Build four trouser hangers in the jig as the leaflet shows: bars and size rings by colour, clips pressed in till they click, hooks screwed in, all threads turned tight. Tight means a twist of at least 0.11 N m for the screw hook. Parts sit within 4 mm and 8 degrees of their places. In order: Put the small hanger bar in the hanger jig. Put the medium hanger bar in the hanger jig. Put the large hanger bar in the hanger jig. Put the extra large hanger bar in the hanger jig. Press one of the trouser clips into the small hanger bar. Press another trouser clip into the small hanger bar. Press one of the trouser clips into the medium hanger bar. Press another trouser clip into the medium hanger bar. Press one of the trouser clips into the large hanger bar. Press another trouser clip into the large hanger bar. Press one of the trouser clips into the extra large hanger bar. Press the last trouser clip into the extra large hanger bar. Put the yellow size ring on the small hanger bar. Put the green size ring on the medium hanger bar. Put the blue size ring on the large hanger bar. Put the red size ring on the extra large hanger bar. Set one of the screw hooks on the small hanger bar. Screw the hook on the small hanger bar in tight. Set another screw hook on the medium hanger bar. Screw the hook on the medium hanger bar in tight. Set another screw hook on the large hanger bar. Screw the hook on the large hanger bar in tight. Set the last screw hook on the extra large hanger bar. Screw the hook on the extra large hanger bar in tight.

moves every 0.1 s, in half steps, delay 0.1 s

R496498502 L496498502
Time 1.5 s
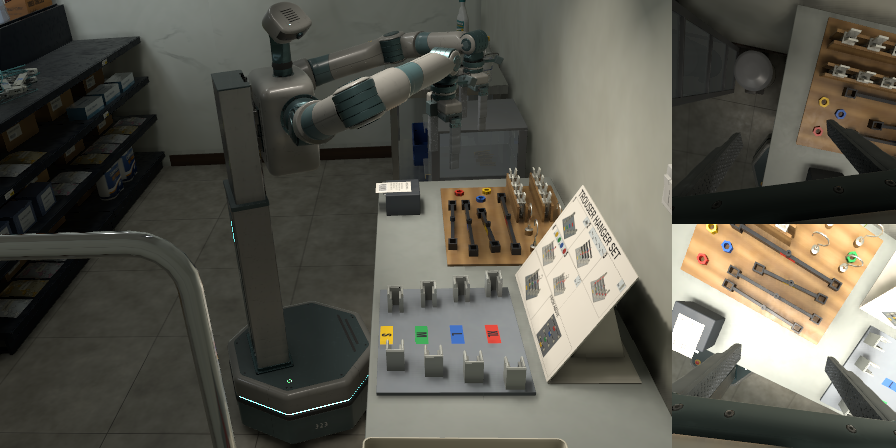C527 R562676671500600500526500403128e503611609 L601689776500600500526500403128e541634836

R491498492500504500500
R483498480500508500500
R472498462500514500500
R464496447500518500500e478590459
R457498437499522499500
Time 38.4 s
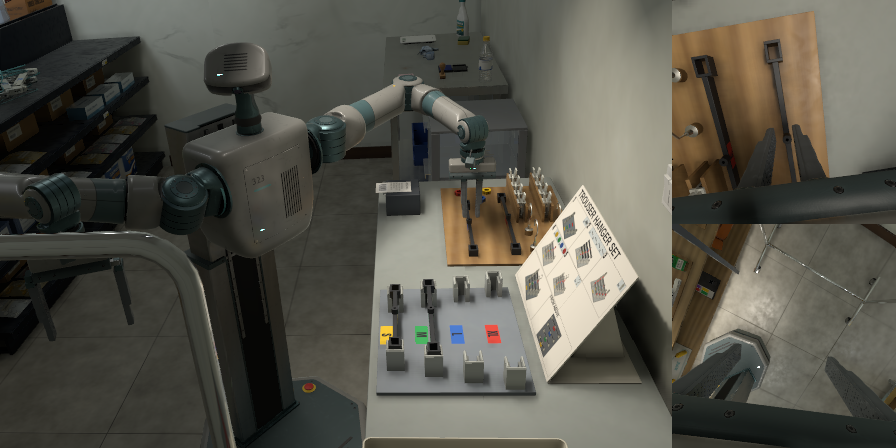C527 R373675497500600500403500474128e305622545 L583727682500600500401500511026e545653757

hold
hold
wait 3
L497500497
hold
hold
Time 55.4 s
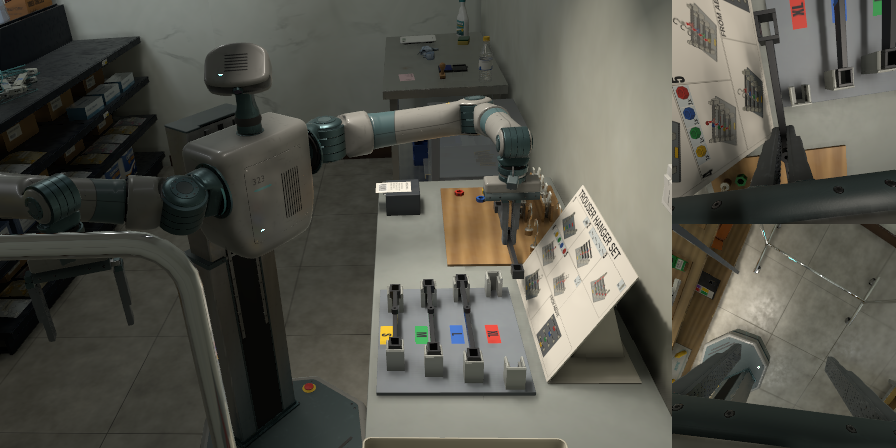C527 R373675497500600500403500474128e305622546 L592709606500600501400500509009e586653693

L465498368
L464498369
L462498368e496496366
L464502366e488494366
L467506369e482498369
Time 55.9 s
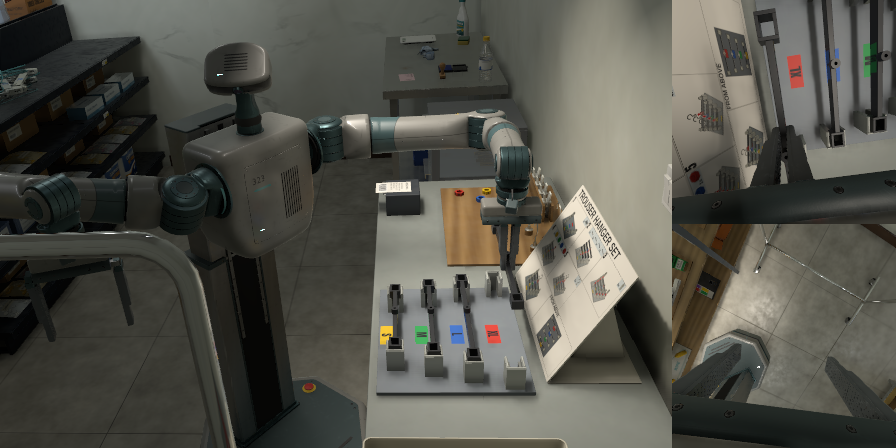C527 R373675497500600500403500474128e305622546 L585709577500600501400500509009e588653664

L469520379e479508379
L471530394497498500500e477514394
L480540426e480520426
L489540455
L496532480
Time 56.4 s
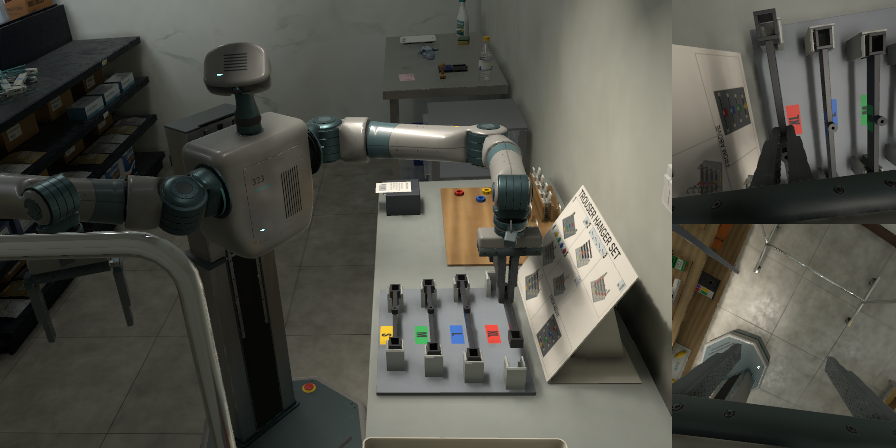C527 R373675497500600500403500474128e305622546 L578715553500600501400500508009e584654639

L497524495
L499512501
hold
hold
hold
hold
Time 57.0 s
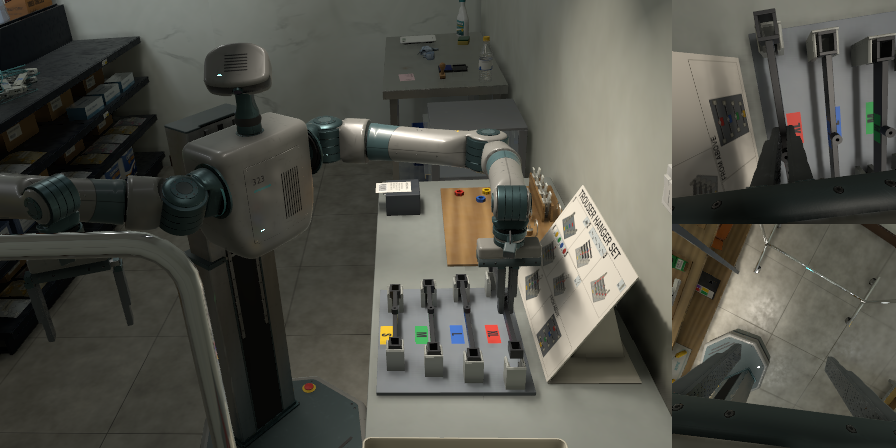C527 R373675497500600500403500474128e305622546 L578720551500600500400500508009e583657636

hold
hold
L502498504
hold
L502498504
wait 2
L500508503500502500500
L499516504
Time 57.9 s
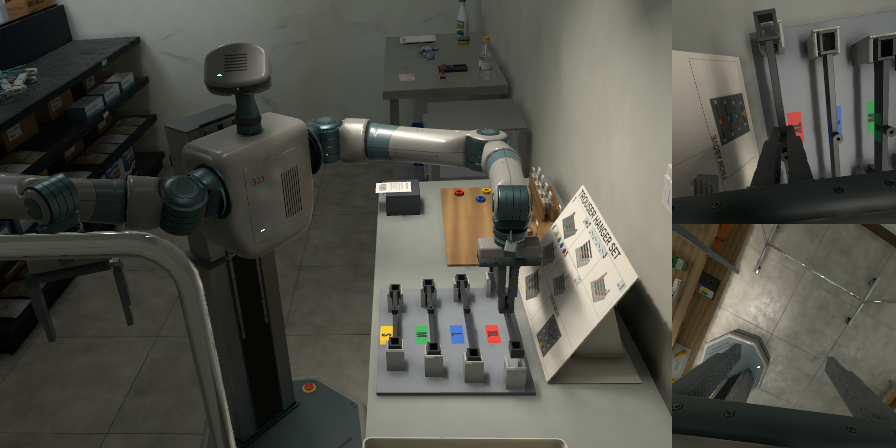C527 R373675497500600500403500474128e305622546 L578720552500600500400500508009e583657637

L499526504
L500528503
L500530503
L500528503
L500520503
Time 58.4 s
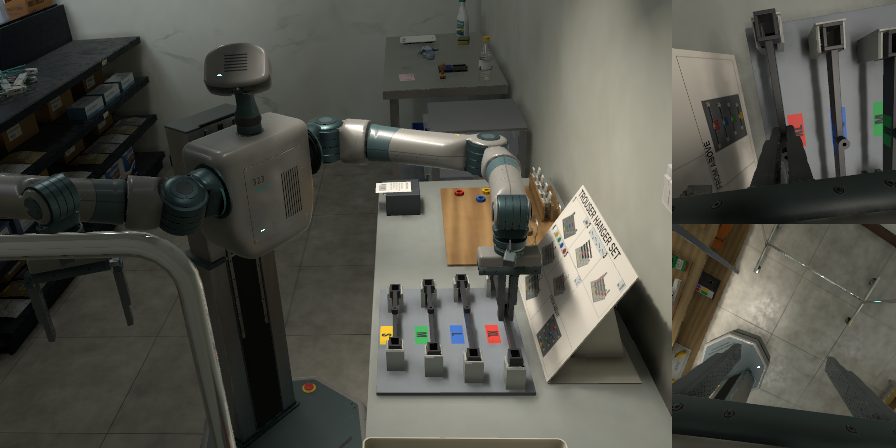C527 R373675497500600500403500474128e305622546 L578726552500600500400500509009e583660637

L500514503
hold
hold
hold
hold
L500500503500500500521
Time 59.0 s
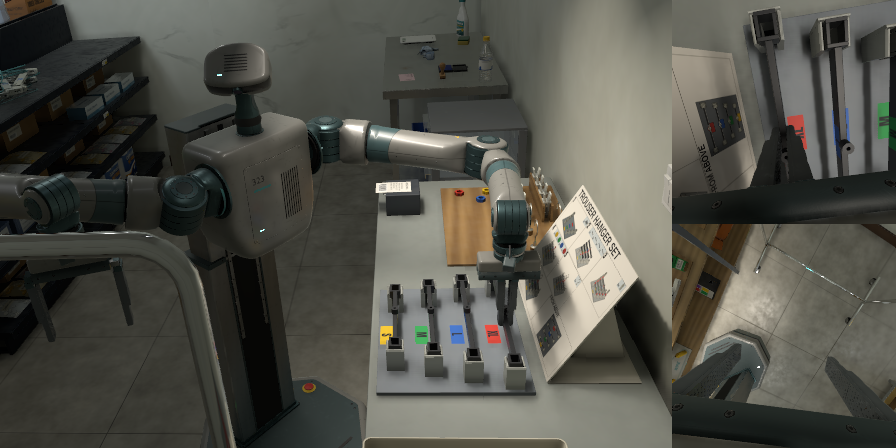C527 R373675497500600500403500474128e305622546 L578728552500600500400500509009e583662637

hold
hold
hold
L499494501
L499480501
L500462506
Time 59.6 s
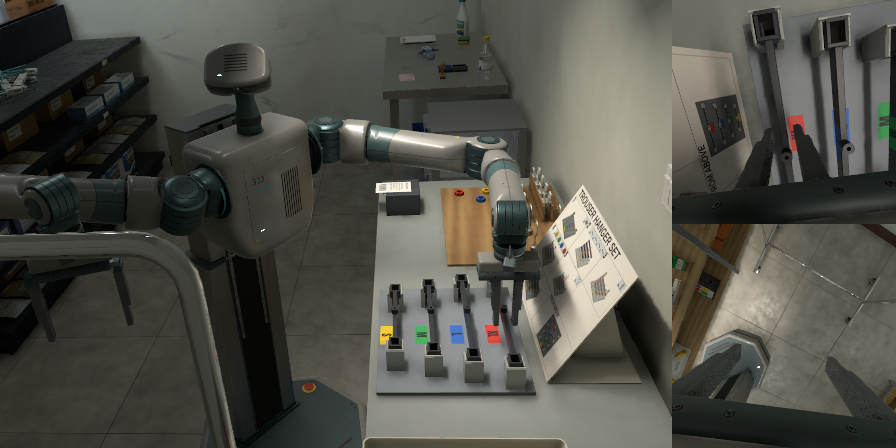C527 R373675497500600500403500474128e305622546 L578728552500600500400500509030e583662637

L505432518
L511412539e512450532
L520418574
L532440606
L537468627
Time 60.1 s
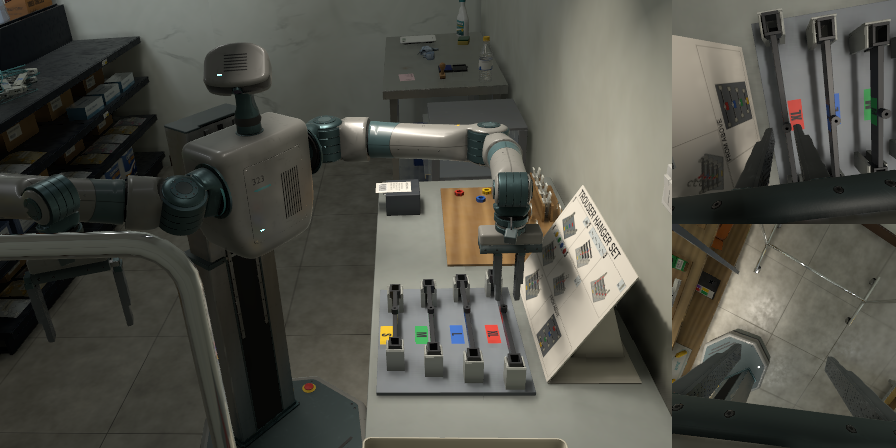C527 R373675497500600500403500474128e305622546 L581714559500600500400500509030e585655642

L542482633500500500510
L541494635
L541498635501502501500e505498624
L539498636e498498629
L539498636e491496631
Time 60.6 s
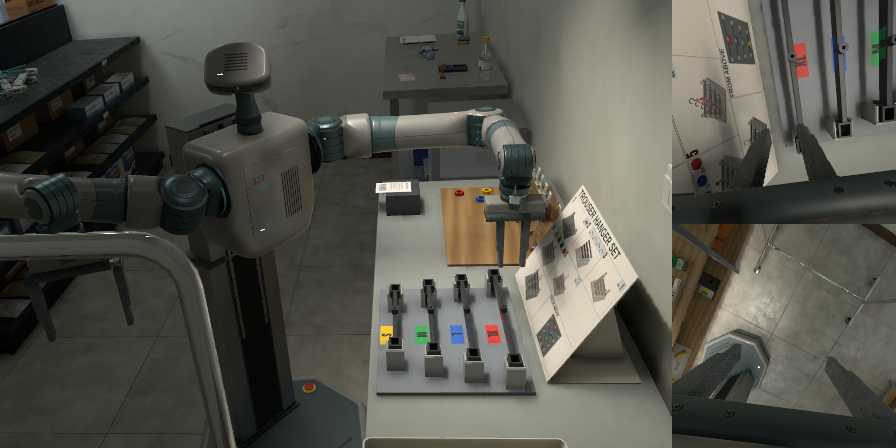C527 R373675497500600500403500474128e305622546 L590711588500600500400500509040e589654670

L541498638
L542498636
L541498635
L541500635
L541498635
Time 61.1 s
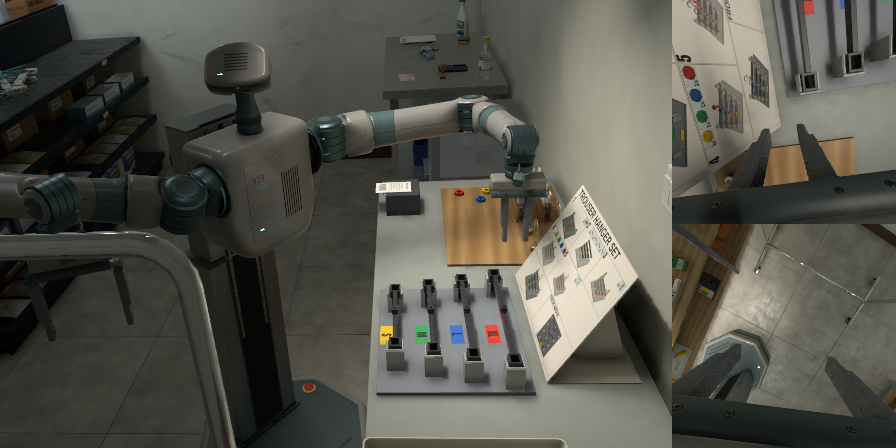C527 R373675497500600500403500474128e305622546 L599711617500600500400500510040e585654698

L539498636
L539498636
L539500636
L539498634
L539498634
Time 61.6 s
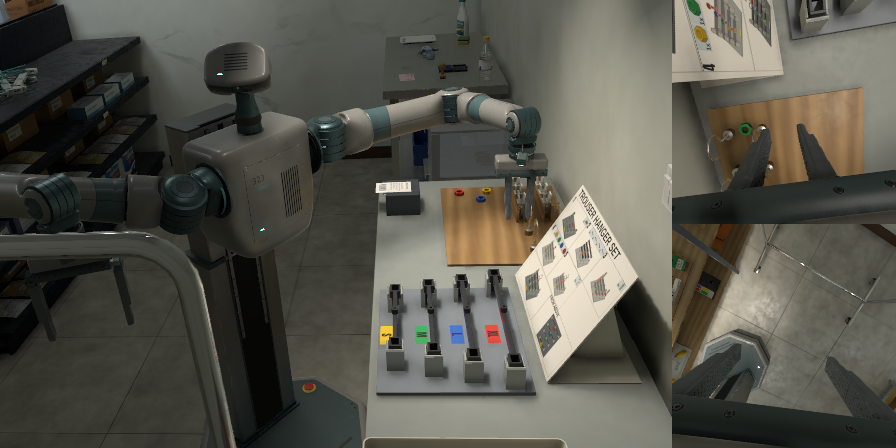C527 R373675497500600500403500474128e305622546 L608711647500600500400500510040e576654722

L541498635
L541500635501502499500
L541498635
L539500634
L538502629
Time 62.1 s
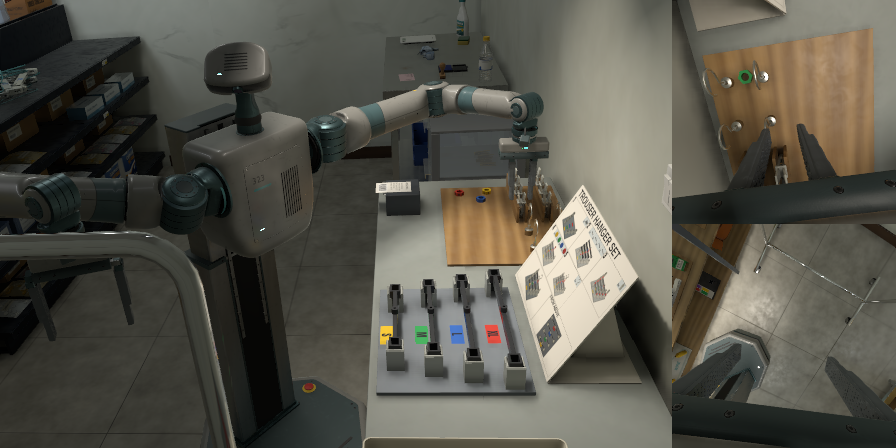C527 R373675497500600500403500474128e305622546 L617711676500600500401500511040e564654739

L536506620
L529508597
L520512574
L511514545
L506512524
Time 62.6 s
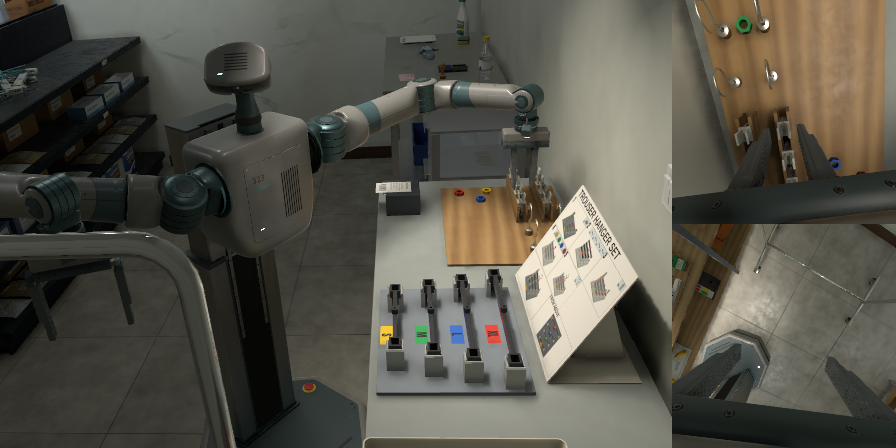C527 R373675497500600500403500474128e305622545 L624713698500600500401500511040e557653747

L501508511
hold
hold
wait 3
L499498499
L497498497
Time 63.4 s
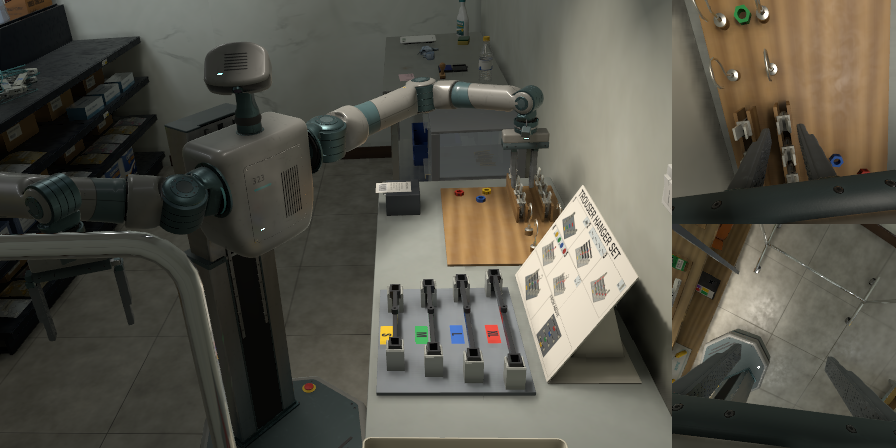C527 R373675497500600500403500474128e305622545 L625714700500600500401500511040e556653748

hold
hold
hold
L497508500
L497520500
L497536500
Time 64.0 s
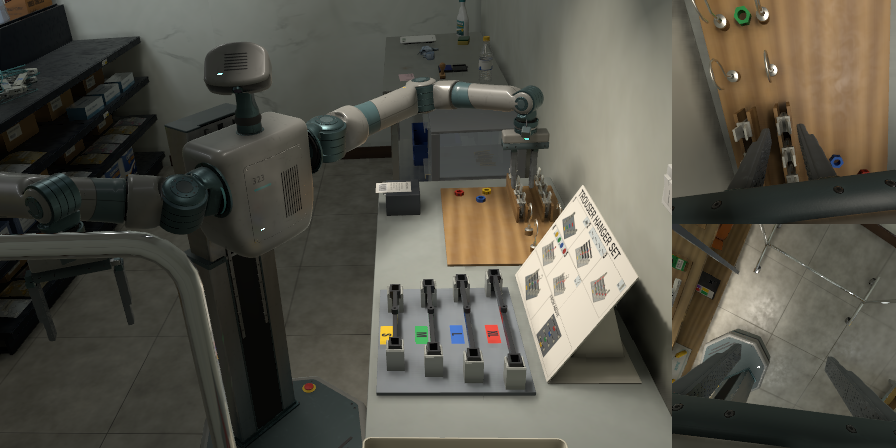C527 R373675497500600500403500474128e305622545 L625715699500600500401500511040e556653748

L497546500
L497544500
L499536501
L499524501
L499514501
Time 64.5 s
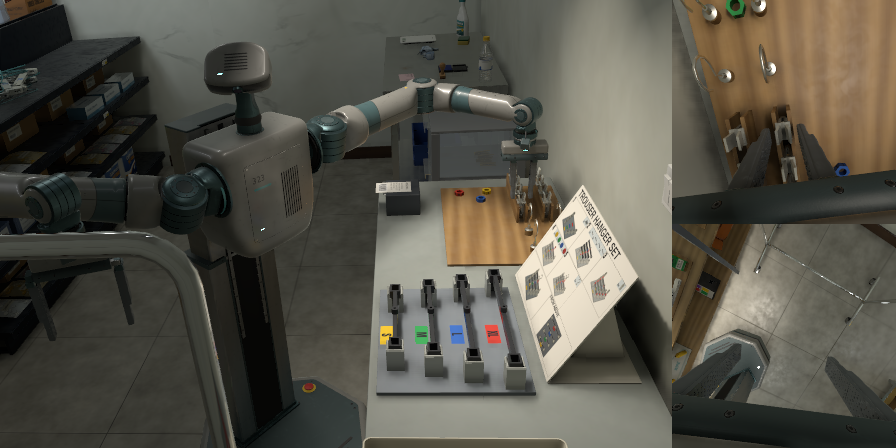C527 R373675497500600500403500474128e305622545 L625724699500600501401500511040e556653748

hold
L497502500
hold
L497498500500500500460
hold
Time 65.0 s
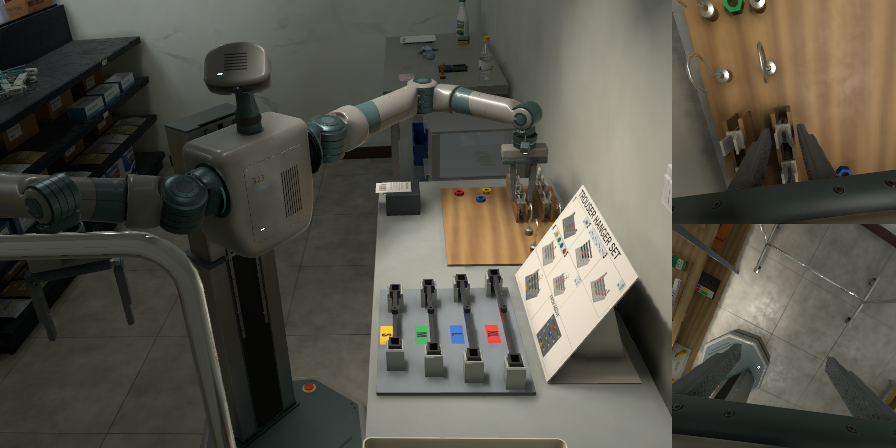C527 R373675497500600500403500474128e305622545 L625726699500600500401500511040e556653748

hold
hold
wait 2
L499482501
L499460501
L499424501
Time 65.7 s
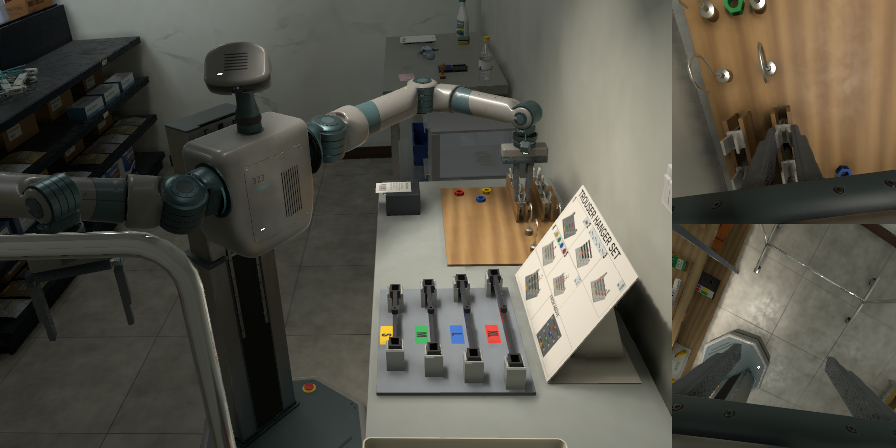C527 R373675497500600500403500474128e305622545 L625725699500600500401500511021e556653748

L497396497
L486380485
L475380467
L455406439
L440436414
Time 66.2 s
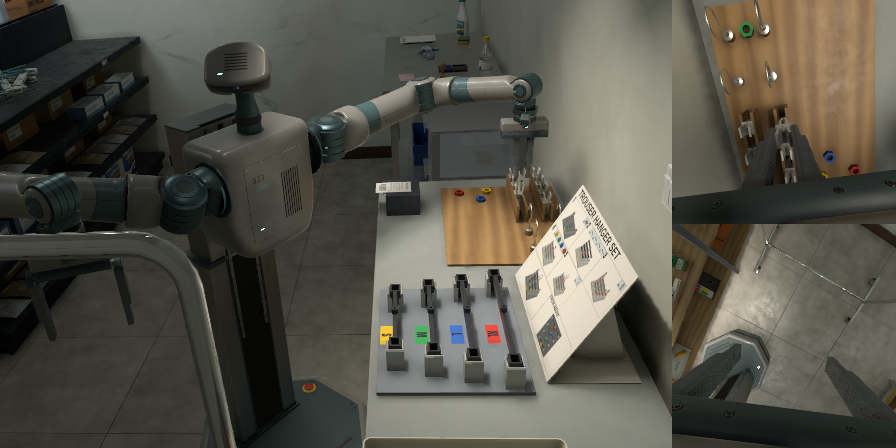C527 R373675497500600500403500474128e305622545 L622702696501600500401501511021e556652748

L427468395
L422484389
L421496384
L421498384
L419500383
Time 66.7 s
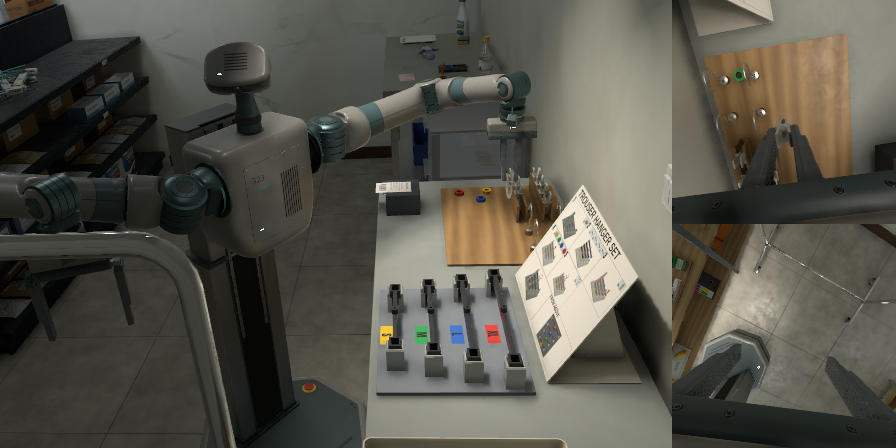C527 R373675497500600500403500474128e305622545 L607696673501600501401501510021e562652742

Re501500499 L418500385e545500443
L418500385497498503500
L419500386
L419500386
L419500386
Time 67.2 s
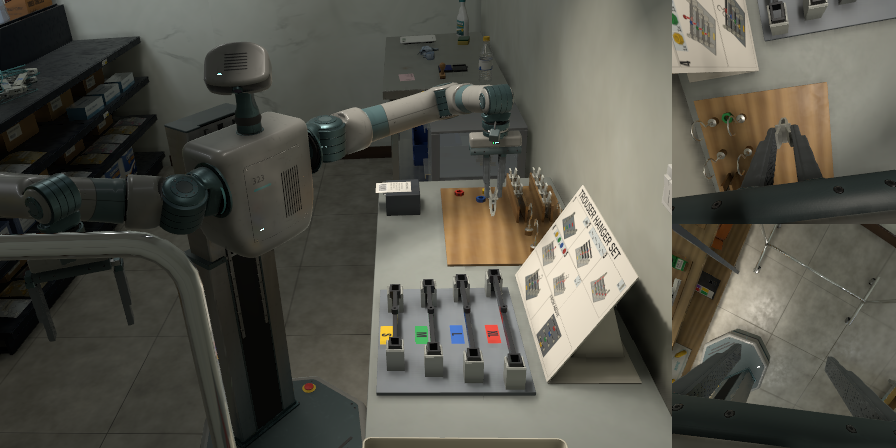C527 R373675497500600500403500474128e305622545 L590696648500600500400500510021e571653729

L421500384
L422500386e548496388
L421500387e544490381
L421498387e540494373
L421498387e533482369
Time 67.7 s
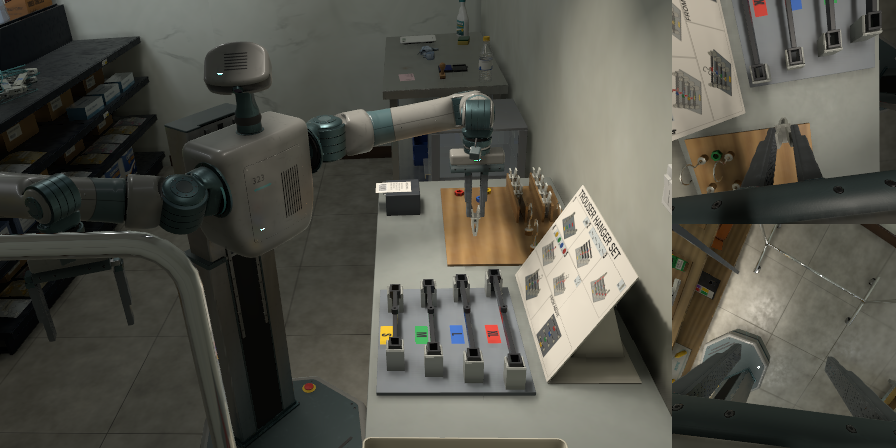C527 R373675497500600500403500474128e305622546 L573697623500600500400500510021e583652706

L421498387e526472368
L421498387e519470367
L421498387
L421498387
L422498389500498500500
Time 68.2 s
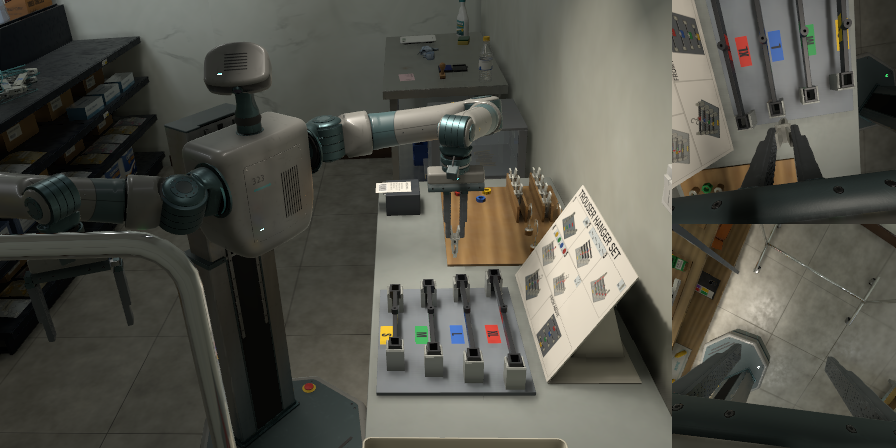C527 R373675497500600500403500474128e305622546 L556697597500600500400500510021e588648677

L422498389
L422498389
L422500389
L422500389497500500500
L422498389e457488374
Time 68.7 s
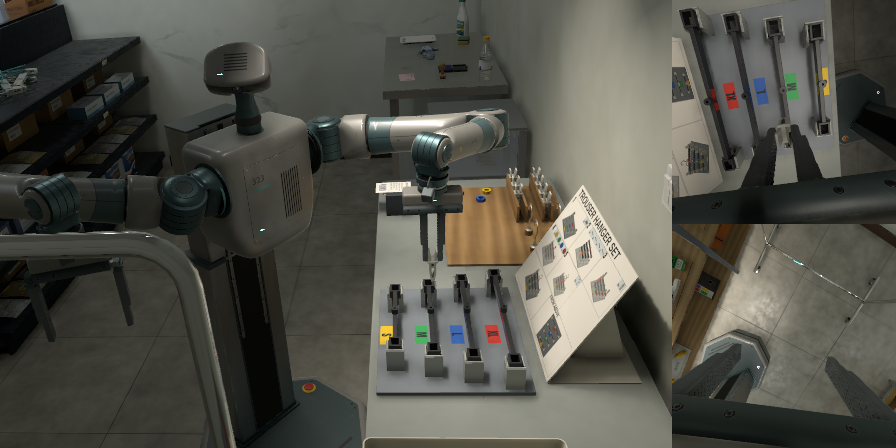C527 R373675497500600500403500474128e305622546 L539697572500600501400500509021e585646644

L422498389
L422502389
L424508390
L430518398
L439530412
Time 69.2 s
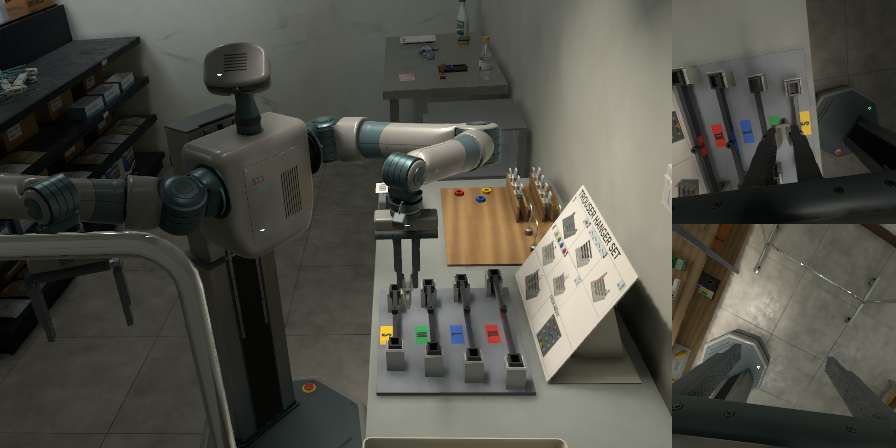C527 R373675497500600500403500474128e305622546 L522698547500600501400500509021e574644617

L457540437
L474542463
L489534485
L496522496
hold
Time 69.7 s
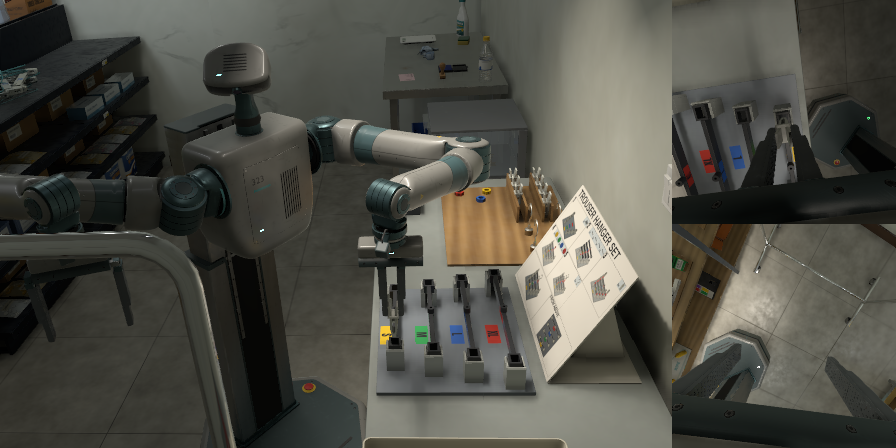C527 R373675497500600500403500474128e305622546 L515706536500600500400500509021e565648604

L499504501
hold
hold
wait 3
L502498504
L502498507
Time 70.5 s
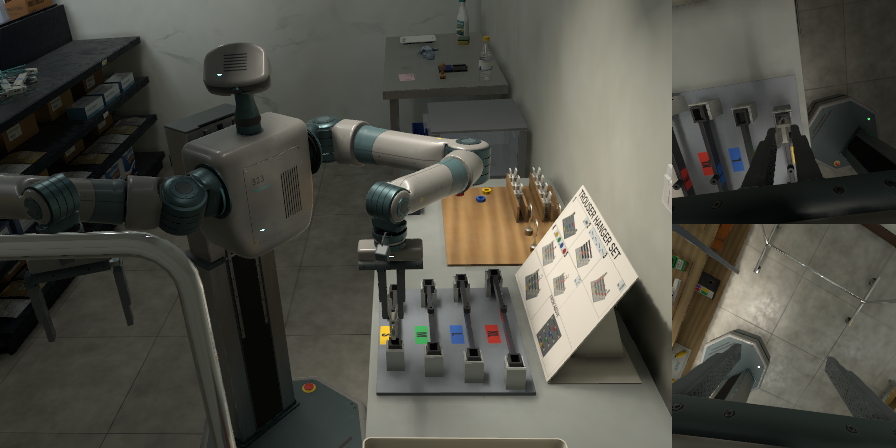C527 R373675497500600500403500474128e305622546 L515707536500600500400500509021e565649604

hold
hold
hold
hold
L501506501
L501516501
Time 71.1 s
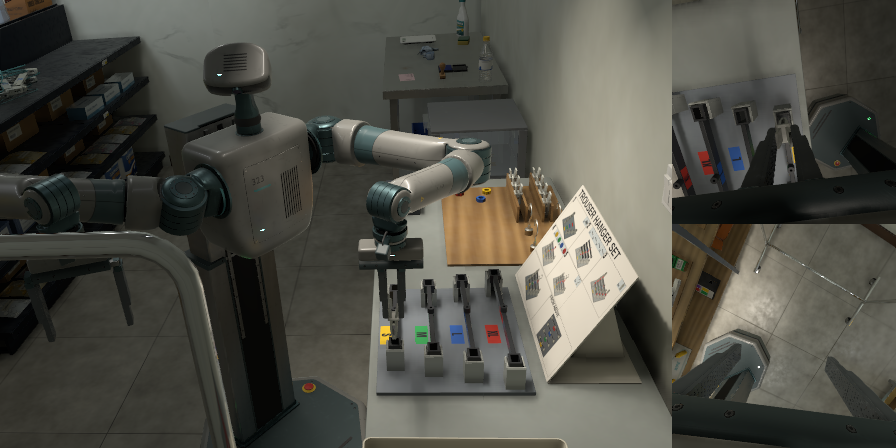C527 R373675497500600500403500474128e305622546 L515707536500600500400500509021e565650604

L503524503
L502526504
L500518503
hold
hold
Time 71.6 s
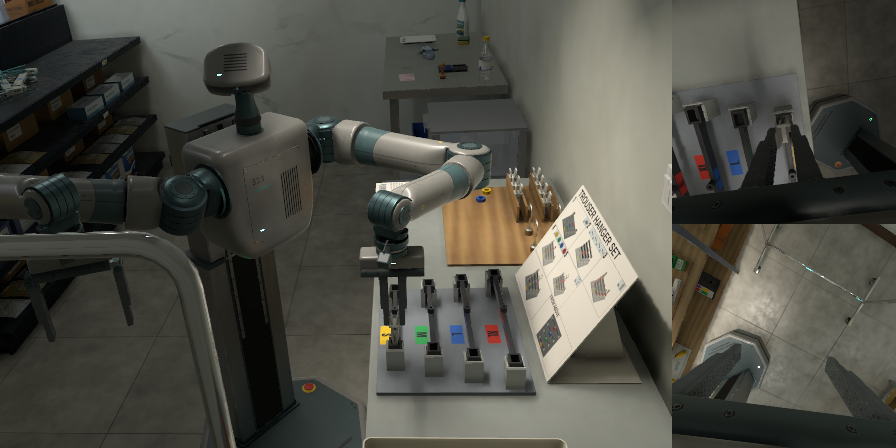C527 R373675497500600500403500474128e305622546 L515712536500600500400500509021e566652604

hold
L500506503
L500516503e500504500
L500532503
L500544503
L499546504
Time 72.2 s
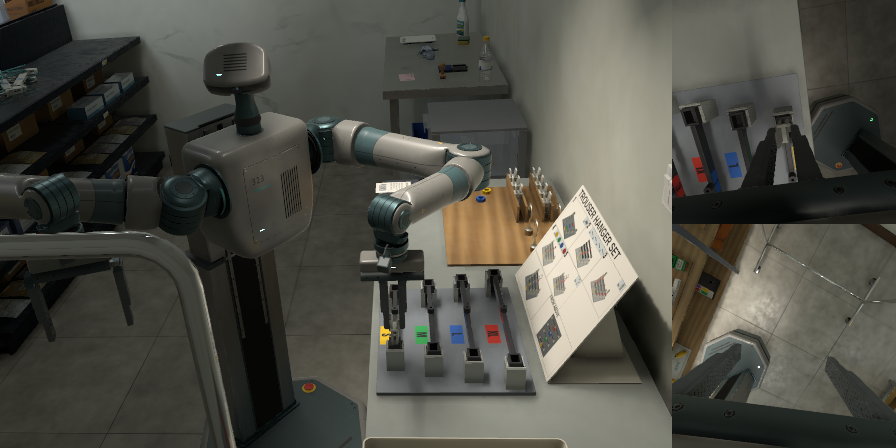C527 R373675497500600500403500474128e305622546 L515714536500600500400500509021e566654604

L500540503
L500532503
L500526503
L500522503
L500524503
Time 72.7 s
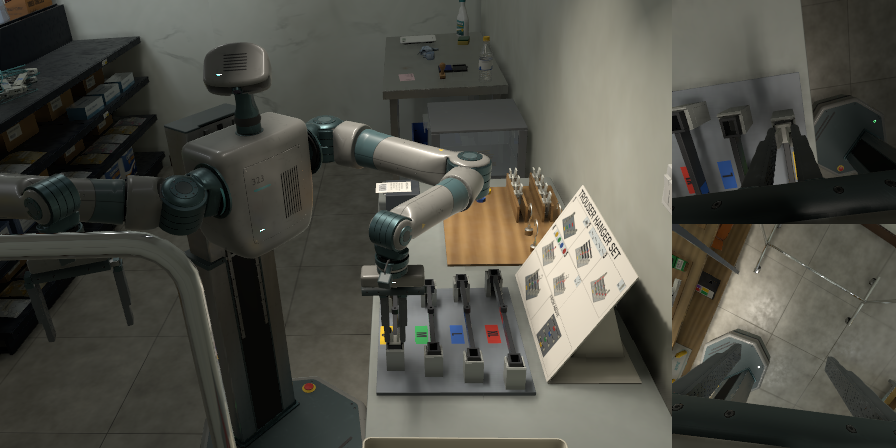C527 R373675497500600500403500474128e305622546 L515722536500600500400500509021e566659605

L500526503
L500522503
L500514503
L500502503
L500494503
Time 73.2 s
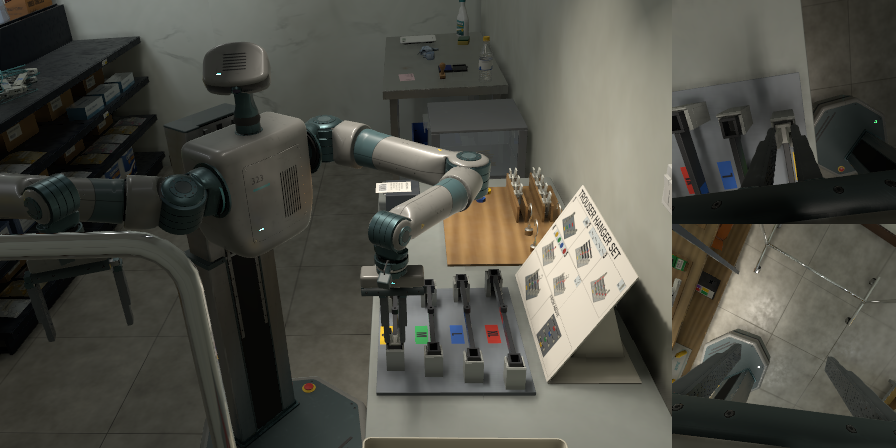C527 R373675497500600500403500474128e305622545 L515723536500600500400500509021e566659604

L500488503
L500486503
hold
hold
hold
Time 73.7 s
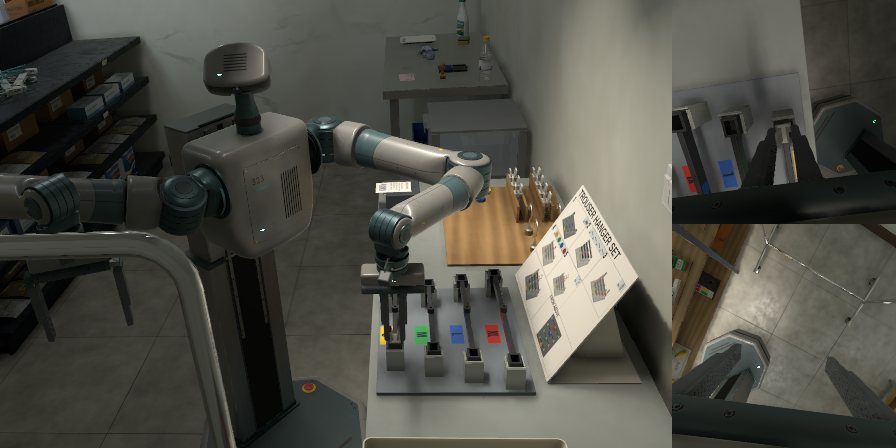C527 R373675497500600500403500474128e305622546 L515721536500600500400500509021e566658604

L500498503
hold
L500502503
L500506503
L500510503
L500508503
L500504503500500500518
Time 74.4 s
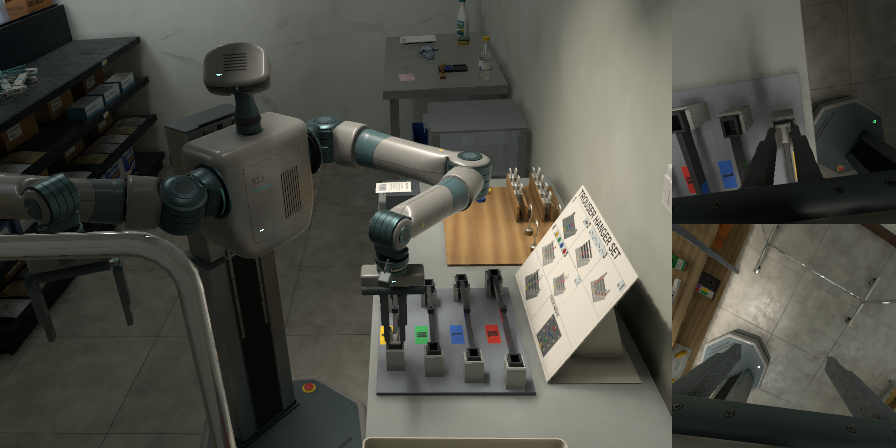C527 R373675497500600500403500474128e305622546 L515722536500600500400500509021e566659604

hold
hold
hold
L499490504
L499474504
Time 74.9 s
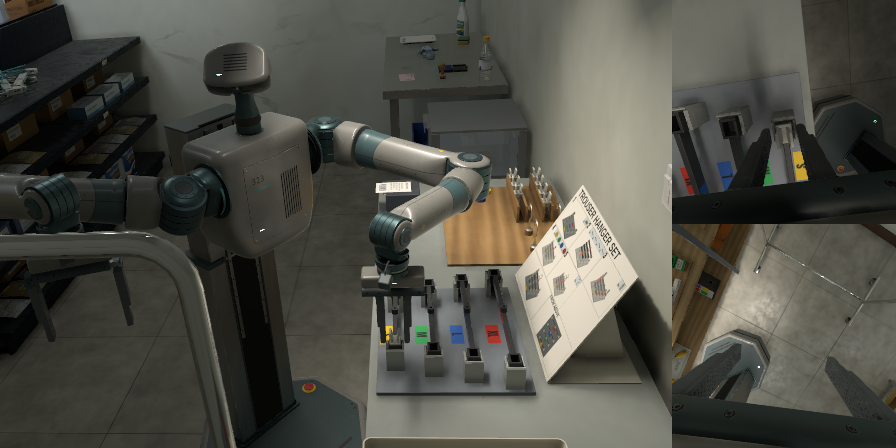C527 R373675497500600500403500474128e305622546 L515723536500600500400500509039e566659605

L508450512
L522430530
L543430557
L565450584e555468583
L578474602
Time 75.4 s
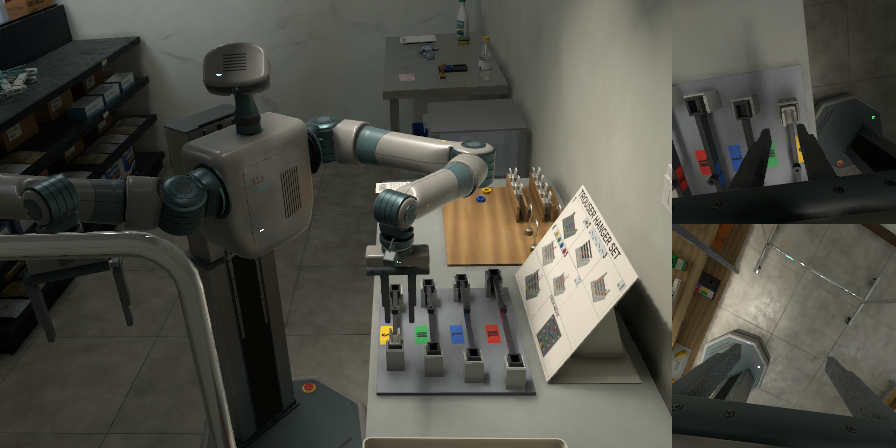C527 R372675497500600500403500474128e305622546 L520712542500600500400500509039e569654609

L585490610
L585496612
L586498614
L586498614
L586500614
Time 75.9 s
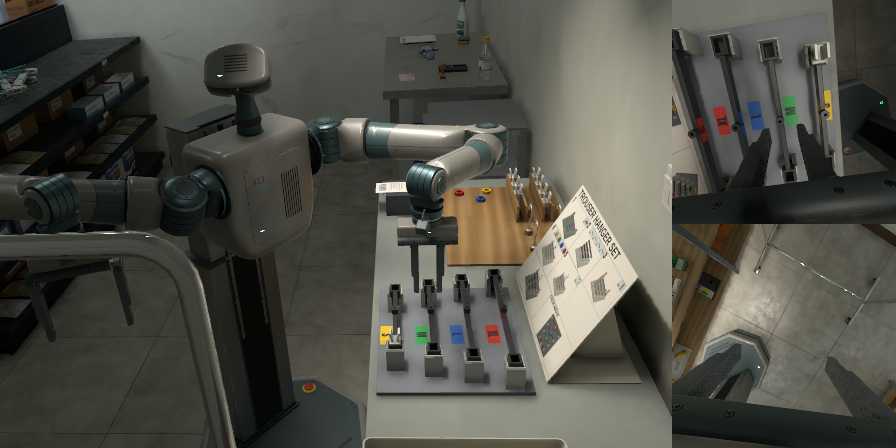C527 R373675497500600500403500474128e305623546 L538710565500600499400500509039e582652634

L586500614
L585500612e521498639
L585500612
L586498611
L586500614
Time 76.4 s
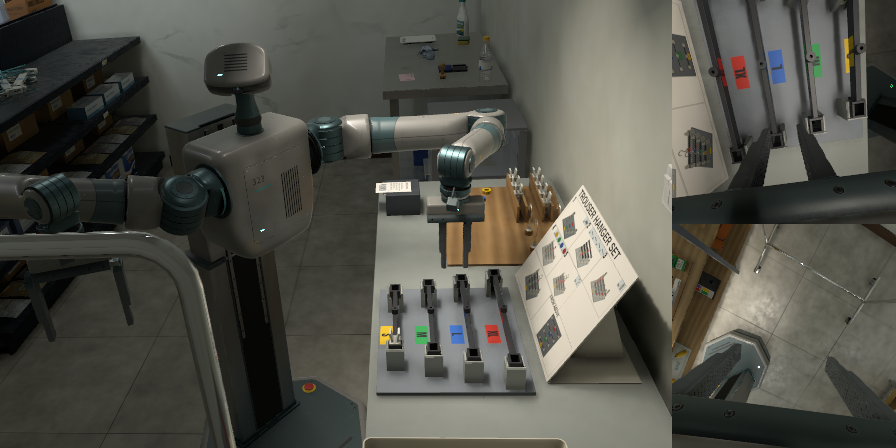C527 R373675497500600500403500474128e305622546 L557710589500600500400500509039e589653665

L588500612
L586500614501502499500
L586500611
L586498611
L586498611e467498615
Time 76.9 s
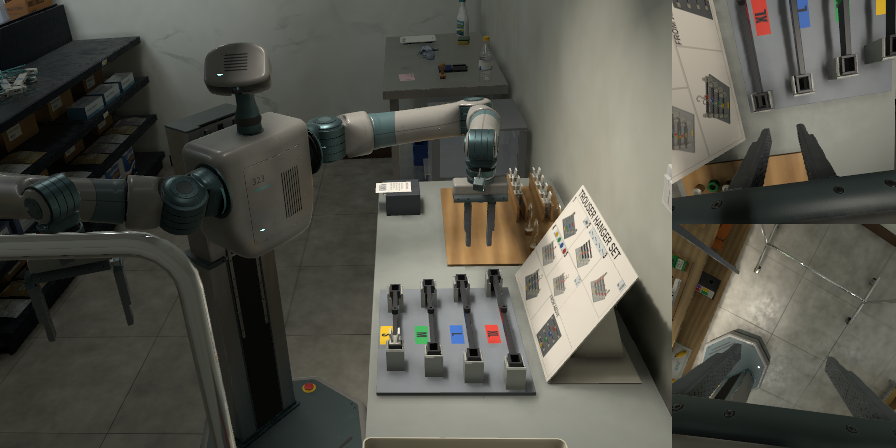C527 R373675497500600500403500474128e305622546 L576710613500600500400500510039e586654694

L586500614e462496606
L586500614e461496599
L586500611e459498589
L586498611e459498579
L586498611e460498572
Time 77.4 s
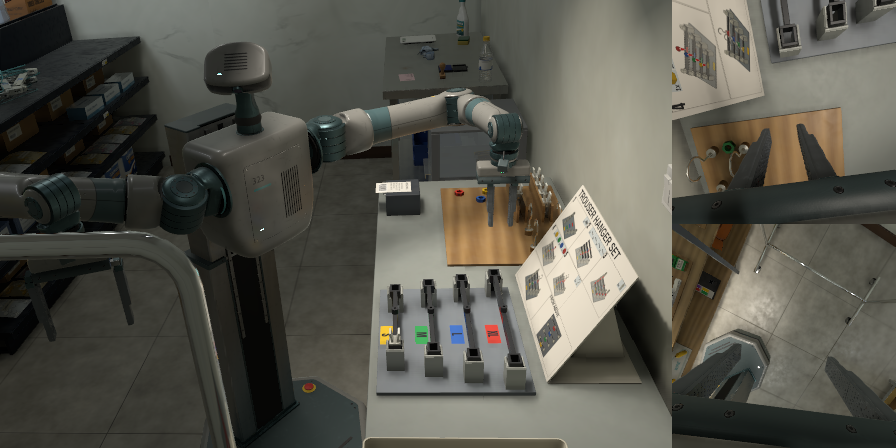C527 R373675497500600500403500474128e305622546 L596710637499600500400500510039e578654717

L586498611
L586500611
L585500612
L585500612
L586498611
